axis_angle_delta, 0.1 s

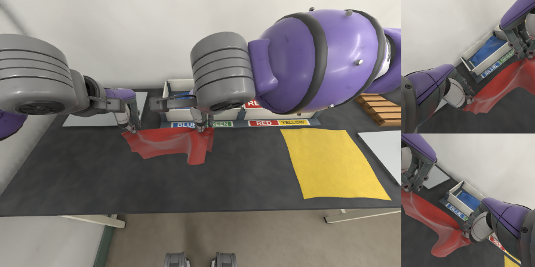R 417 2 162, -7 -1 -100, 99 12 -7, 0, tips 16 35 123, 21 47 124, 4 44 124, -12 46 122. L 414 170 162, -7 0 -100, -100 7 7, 0, tips 15 -36 123, 22 -49 125, 5 -45 124, -13 -47 122. Base. Head 0 54. Camera 169 0 472, 58 0 -81, 0 -100 0

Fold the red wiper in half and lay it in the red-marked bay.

right position: -0.7 -0.5 -1.5; rotation: -0.58 0.81 -0.01 1.0; thumb: 0.4 3.4 -1.7; index: -0.4 -2.1 -1.2; middle: 0.1 -0.8 -0.5; ring: 0.0 0.0 0.0
left position: -0.7 -0.6 -1.6; rotation: 0.01 1.00 0.02 0.6; thumb: 0.5 -3.4 -1.7; index: -0.4 2.3 -1.2; middle: 0.0 0.9 -0.6; ring: 0.0 0.0 0.0
base: 0.0 0.0 0.0
